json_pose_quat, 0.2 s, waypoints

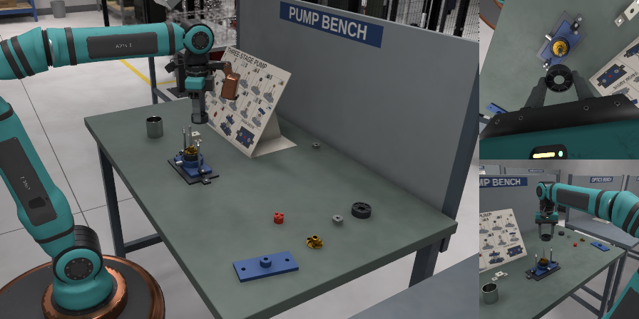R 456 -89 191, 1 -1 -100, 69 73 0, 49. Camera -152 -1163 694, 51 72 -47, 82 -57 0
{"arm": {"position": [0.456, -0.089, 0.191], "rotation": [0.004, 0.369, 0.929, -0.002], "gripper": 0.049}}

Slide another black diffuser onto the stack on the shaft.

{"arm": {"position": [0.440, -0.061, 0.185], "rotation": [0.000, 0.383, 0.924, -0.001], "gripper": 0.039}}
